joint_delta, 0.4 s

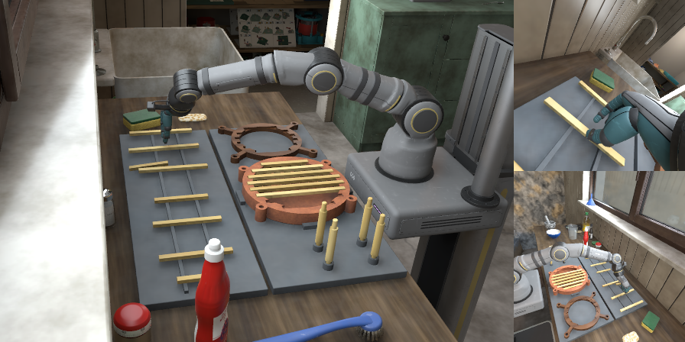R joints 7 61 -12 46 -27 59 91, 641 -224 65, 15 1 -99, 2 -100 0, 7, tips 12 25 105, 13 54 106, 5 37 62. Torso joints 538. Base. Camera 793 1138 779, -25 -82 -51, -97 25 6

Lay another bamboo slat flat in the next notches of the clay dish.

R497505497511497484510502t500498500i499501500m500500500 B500500500
